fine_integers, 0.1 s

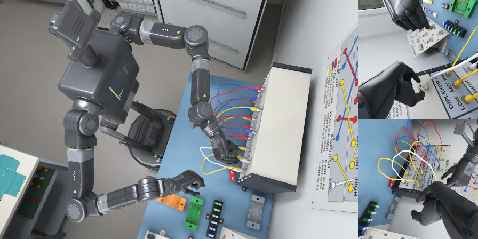R 494 -322 236, 73 -23 -65, 30 95 0, 12, tips 15 28 124, 15 66 125, 6 43 74, -10 40 66, -22 39 59. L 602 -167 308, 85 7 -52, -9 100 -1, 13, tips 14 -28 124, 16 -66 125, 7 -45 67, -10 -42 59, -22 -40 53. Base. Camera 529 -346 1150, -20 29 -93, 95 29 -12
49423,-32247,23585,3529,22511,-1588,1191,1549,2759,12406,1507,6600,12521,646,4300,7410,-974,4013,6593,-2155,3922,5939,60153,-16730,30838,-1091,21179,410,1266,1397,-2792,12380,1571,-6586,12476,686,-4531,6684,-990,-4211,5935,-2167,-4049,5296,0,0,0

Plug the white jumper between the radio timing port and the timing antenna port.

49398,-32252,23605,3531,22505,-1588,1242,1584,2736,12409,1472,6619,12506,629,4313,7394,-979,4011,6583,-2137,3924,5944,57888,-13886,31439,-898,21804,355,1172,1436,-2752,12379,1511,-6580,12565,586,-4231,7184,-990,-3911,6335,-2067,-3949,5796,-19,1,-3
